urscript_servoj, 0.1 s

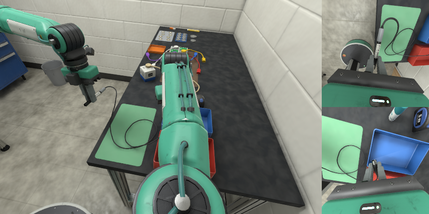R joints 91 10 -92 59 90 -86 -14, 737 -23 111, 5 2 -100, 89 -45 3, 13. L joints 100 49 -95 115 -78 80 -82, 515 172 159, -1 -19 -98, 54 -83 15, 11. Torso joints 562. Camera 424 -307 552, 48 52 -71, 76 -64 5
servoj([1.5895, 0.1677, -1.6005, 1.0353, 1.5743, -1.5082, -0.2400]) # right
rq_move(224) # right
servoj([1.7509, 0.8587, -1.6641, 2.0145, -1.3624, 1.3892, -1.4368]) # left
rq_move(231) # left
set_torso([0.562])

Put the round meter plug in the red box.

servoj([1.5962, 0.2880, -1.6118, 1.1290, 1.5880, -1.5210, -0.0752]) # right
rq_move(255) # right
servoj([1.7035, 0.8358, -1.5947, 1.9718, -1.3077, 1.2773, -1.5995]) # left
rq_move(254) # left
